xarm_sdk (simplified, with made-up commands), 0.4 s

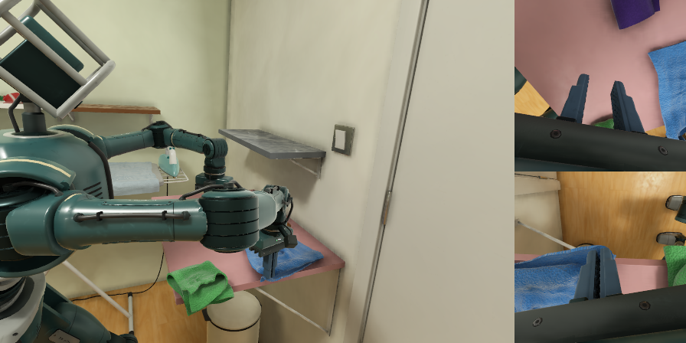R 527 -141 40, 0 -1 -100, -96 -27 0, 3. L 447 116 115, 0 0 -100, 77 -64 0, 28. Base. Camera 197 -732 490, 41 88 -26, 91 -41 7
right.set_servo_cartesian([527.4, -140.8, 39.6, 180.0, -0.5, -74.4])
right.set_gripper_position(24)
left.set_servo_cartesian([447.0, 116.3, 115.0, 179.8, 0.1, 50.0])
left.set_gripper_position(218)
base.move(0.0, 0.0, 0.0)

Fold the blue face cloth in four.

right.set_servo_cartesian([502.1, -166.1, 40.4, 179.9, -0.4, -72.2])
right.set_gripper_position(0)
left.set_servo_cartesian([446.7, 116.5, 114.9, 179.8, 0.1, 50.0])
